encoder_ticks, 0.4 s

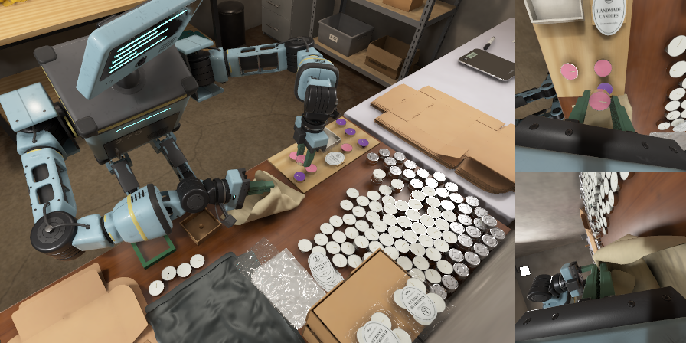R joints 116 15 -84 95 -120 19 -70, 569 176 107, 29 92 -25, -8 -24 -97, 3. L joints 140 60 -92 98 103 -95 114, 535 337 86, -3 -11 -99, 96 -27 0, 36. Torso joints 223. Base. Camera 987 -159 789, -53 38 -76, 60 80 -2
3366,2223,1094,3130,679,2270,1247,3,3638,2733,1006,3166,3221,968,3341,36,223,0,0,2048

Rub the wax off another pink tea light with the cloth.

3367,2223,1095,3131,679,2271,1248,4,3618,2556,1031,2992,3273,974,3138,31,222,0,0,2048
